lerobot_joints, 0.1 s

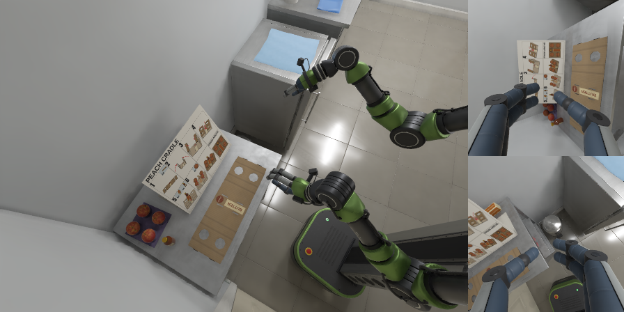R joints 1 21 101 39 -80 107, 692 -170 334, 47 1 -88, -30 -94 -17, 22, tips 0 -20 146, 12 19 147, -12 19 147. L joints -6 -7 130 -2 -103 5, 539 181 317, 86 1 -50, -50 1 -86, 22, tips 0 21 146, 12 -19 146, -12 -19 146. Torso joints 832. Base. Camera 468 451 1036, 30 -32 -90, -79 -61 -4
{"right_j1.pos": 0.8, "right_j2.pos": 20.9, "right_j3.pos": 100.5, "right_j4.pos": 38.6, "right_j5.pos": -80.3, "right_j6.pos": 106.9, "right_grip.pos": 17, "right_thumb_x.pos": 0.0, "right_thumb_y.pos": -20.0, "right_thumb_z.pos": 145.6, "right_index_x.pos": 11.5, "right_index_y.pos": 18.9, "right_index_z.pos": 146.5, "right_middle_x.pos": -11.5, "right_middle_y.pos": 18.9, "right_middle_z.pos": 146.5, "left_j1.pos": -6.0, "left_j2.pos": -7.2, "left_j3.pos": 130.0, "left_j4.pos": -2.4, "left_j5.pos": -103.0, "left_j6.pos": 5.2, "left_grip.pos": 17, "left_thumb_x.pos": 0.0, "left_thumb_y.pos": 20.5, "left_thumb_z.pos": 145.7, "left_index_x.pos": 11.5, "left_index_y.pos": -18.5, "left_index_z.pos": 146.3, "left_middle_x.pos": -11.5, "left_middle_y.pos": -18.5, "left_middle_z.pos": 146.3, "t1.pos": 831.6, "forward.pos": 0.0, "left.pos": 0.0, "turn_left.pos": 0.0}

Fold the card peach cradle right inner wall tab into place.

{"right_j1.pos": 0.4, "right_j2.pos": 20.8, "right_j3.pos": 100.9, "right_j4.pos": 38.1, "right_j5.pos": -80.3, "right_j6.pos": 107.2, "right_grip.pos": 17, "right_thumb_x.pos": 0.0, "right_thumb_y.pos": -20.2, "right_thumb_z.pos": 145.6, "right_index_x.pos": 11.5, "right_index_y.pos": 19.2, "right_index_z.pos": 146.3, "right_middle_x.pos": -11.5, "right_middle_y.pos": 19.2, "right_middle_z.pos": 146.3, "left_j1.pos": -5.4, "left_j2.pos": -7.4, "left_j3.pos": 130.2, "left_j4.pos": -2.0, "left_j5.pos": -102.9, "left_j6.pos": 4.8, "left_grip.pos": 18, "left_thumb_x.pos": 0.0, "left_thumb_y.pos": 20.6, "left_thumb_z.pos": 145.3, "left_index_x.pos": 11.5, "left_index_y.pos": -19.1, "left_index_z.pos": 146.0, "left_middle_x.pos": -11.5, "left_middle_y.pos": -19.1, "left_middle_z.pos": 146.0, "t1.pos": 831.6, "forward.pos": -8.1, "left.pos": 44.0, "turn_left.pos": 2.5}
